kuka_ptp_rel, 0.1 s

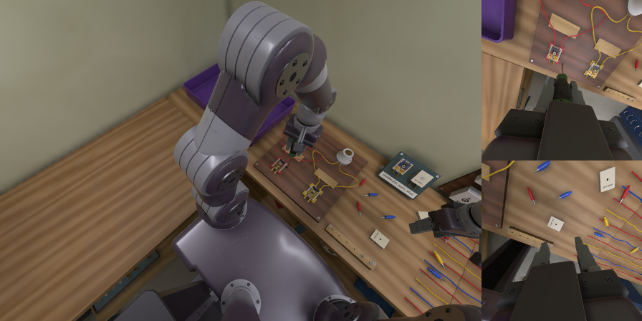R joints 9 14 22 103 0 41 -45, 422 -250 172, 1 -1 -100, 59 -81 1, 52. L joints -3 1 24 115 0 40 15, 360 170 194, 0 0 -100, 21 -98 0, 30. Torso joints 706. Base. Camera -12 46 749, 34 34 -88, 71 -70 0

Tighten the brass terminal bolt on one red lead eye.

L: PTP_REL {A1 -0.32, A2 0.04, A3 -0.07, A4 -0.08, A5 -0.15, A6 0.17, A7 8.86}
L: GRIP(20.6)
